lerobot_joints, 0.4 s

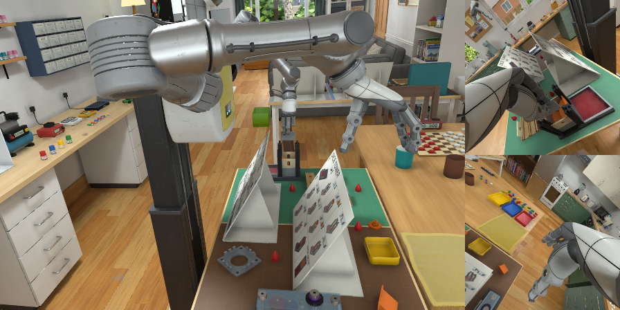R joints 65 110 -58 117 -85 55 -154, 496 -402 490, 0 0 -100, 100 8 0, 104, tips 9 -10 133, 25 112 135, 6 113 135, -11 113 131. L joints 56 108 -97 125 143 -40 -104, 297 432 210, -1 -8 -100, -2 100 -8, 0, tips 17 -42 134, 26 -58 135, 7 -58 135, -11 -46 60. Torso joints 862. Base. Camera 341 -1064 769, -18 90 -40, 98 16 -8
{"right_j1.pos": 65.4, "right_j2.pos": 110.1, "right_j3.pos": -57.8, "right_j4.pos": 117.1, "right_j5.pos": -85.1, "right_j6.pos": 54.9, "right_j7.pos": -154.1, "right_grip.pos": 100, "right_thumb_x.pos": 8.8, "right_thumb_y.pos": -10.0, "right_thumb_z.pos": 133.1, "right_index_x.pos": 24.9, "right_index_y.pos": 112.3, "right_index_z.pos": 134.9, "right_middle_x.pos": 6.5, "right_middle_y.pos": 112.7, "right_middle_z.pos": 135.3, "right_ring_x.pos": -11.4, "right_ring_y.pos": 113.1, "right_ring_z.pos": 131.3, "left_j1.pos": 56.0, "left_j2.pos": 107.9, "left_j3.pos": -96.9, "left_j4.pos": 125.3, "left_j5.pos": 142.7, "left_j6.pos": -39.8, "left_j7.pos": -104.1, "left_grip.pos": 0, "left_thumb_x.pos": 17.2, "left_thumb_y.pos": -42.1, "left_thumb_z.pos": 133.9, "left_index_x.pos": 25.7, "left_index_y.pos": -57.5, "left_index_z.pos": 135.4, "left_middle_x.pos": 6.8, "left_middle_y.pos": -58.1, "left_middle_z.pos": 135.1, "left_ring_x.pos": -10.7, "left_ring_y.pos": -46.2, "left_ring_z.pos": 60.0, "t1.pos": 862.4, "forward.pos": 0.0, "left.pos": 0.0, "turn_left.pos": 0.0}

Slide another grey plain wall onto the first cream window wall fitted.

{"right_j1.pos": 65.4, "right_j2.pos": 110.1, "right_j3.pos": -57.8, "right_j4.pos": 117.1, "right_j5.pos": -85.1, "right_j6.pos": 54.8, "right_j7.pos": -154.1, "right_grip.pos": 100, "right_thumb_x.pos": 8.8, "right_thumb_y.pos": -9.9, "right_thumb_z.pos": 133.1, "right_index_x.pos": 24.9, "right_index_y.pos": 112.2, "right_index_z.pos": 134.9, "right_middle_x.pos": 6.5, "right_middle_y.pos": 112.7, "right_middle_z.pos": 135.4, "right_ring_x.pos": -11.4, "right_ring_y.pos": 113.1, "right_ring_z.pos": 131.4, "left_j1.pos": 54.3, "left_j2.pos": 105.6, "left_j3.pos": -97.6, "left_j4.pos": 123.5, "left_j5.pos": 144.0, "left_j6.pos": -37.8, "left_j7.pos": -106.4, "left_grip.pos": 0, "left_thumb_x.pos": 17.9, "left_thumb_y.pos": -54.0, "left_thumb_z.pos": 129.8, "left_index_x.pos": 23.8, "left_index_y.pos": -51.5, "left_index_z.pos": 133.2, "left_middle_x.pos": 6.0, "left_middle_y.pos": -53.5, "left_middle_z.pos": 133.1, "left_ring_x.pos": -10.7, "left_ring_y.pos": -45.4, "left_ring_z.pos": 60.6, "t1.pos": 862.5, "forward.pos": 0.0, "left.pos": 0.0, "turn_left.pos": 0.0}
